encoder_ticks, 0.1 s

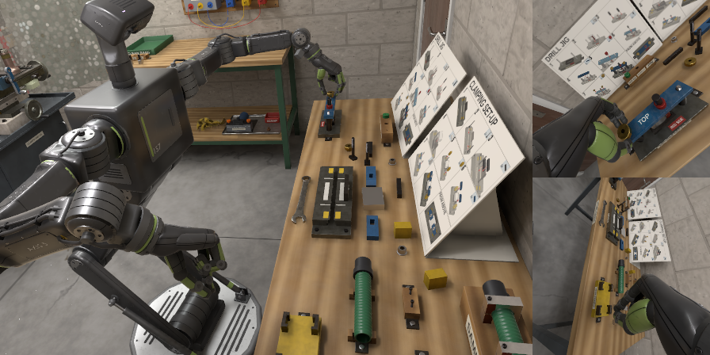R joints 78 86 -57 95 110 -74 -65, 451 -449 202, 35 -20 -91, 40 91 -4, 0, tips 14 37 123, 19 48 125, 6 44 68, -10 41 60, -22 40 55. L joints 99 94 -95 82 97 -58 -14, 421 603 102, -1 -1 -100, -100 -1 1, 28, tips 16 -26 124, 24 -68 125, 6 -69 125, -10 -42 58, -21 -40 52. Torso joints 386. Base. Camera 748 -837 703, -34 77 -54, 94 33 -12
2931,3027,1401,3129,3295,1205,1310,0,14,37,123,19,48,125,6,44,68,-10,41,60,-22,40,55,3173,3120,964,2982,3156,1389,1890,28,16,-26,124,24,-68,125,6,-69,125,-10,-42,58,-21,-40,52,386,0,0,2048

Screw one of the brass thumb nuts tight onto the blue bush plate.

2934,3026,1403,3128,3294,1202,1311,0,15,40,122,18,50,125,6,44,68,-10,42,61,-21,40,55,3150,3132,987,3080,2939,1379,2270,28,16,-25,124,24,-68,125,6,-69,125,-10,-41,60,-21,-40,54,384,0,0,2048
